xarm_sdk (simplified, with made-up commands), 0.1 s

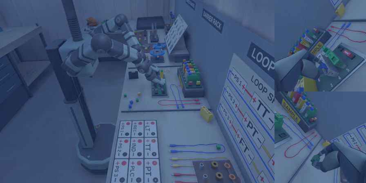R 578 -209 161, 1 0 -100, 100 -1 1, 8, tips 14 24 104, 13 51 105, 5 38 53, -8 36 47. L 562 33 100, 2 -3 -100, -100 -2 -2, 6, tips 12 -27 104, 13 -55 105, 5 -38 53, -8 -36 47. Base. Camera 508 -1075 796, -7 80 -59, 100 4 -7
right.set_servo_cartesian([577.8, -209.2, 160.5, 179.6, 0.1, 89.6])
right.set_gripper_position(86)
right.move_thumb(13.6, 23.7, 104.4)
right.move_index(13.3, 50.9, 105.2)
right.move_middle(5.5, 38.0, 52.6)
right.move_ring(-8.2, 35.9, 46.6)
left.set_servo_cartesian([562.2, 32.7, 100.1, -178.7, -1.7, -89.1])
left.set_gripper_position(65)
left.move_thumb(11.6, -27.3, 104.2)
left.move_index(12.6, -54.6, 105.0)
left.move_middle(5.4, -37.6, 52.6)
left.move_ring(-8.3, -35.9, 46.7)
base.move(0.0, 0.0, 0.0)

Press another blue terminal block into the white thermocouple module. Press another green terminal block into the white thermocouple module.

right.set_servo_cartesian([578.1, -207.3, 159.9, 179.6, 0.1, 89.5])
right.set_gripper_position(0)
right.move_thumb(14.5, 38.4, 100.3)
right.move_index(15.8, 37.5, 100.0)
right.move_middle(5.5, 38.1, 52.5)
right.move_ring(-8.2, 35.9, 46.5)
left.set_servo_cartesian([562.2, 33.4, 99.3, -178.9, -1.6, -89.1])
left.set_gripper_position(67)
left.move_thumb(11.7, -27.4, 103.9)
left.move_index(13.3, -54.7, 104.9)
left.move_middle(5.3, -37.7, 52.5)
left.move_ring(-8.4, -35.9, 46.6)
base.move(-0.1, 0.0, 0.0)
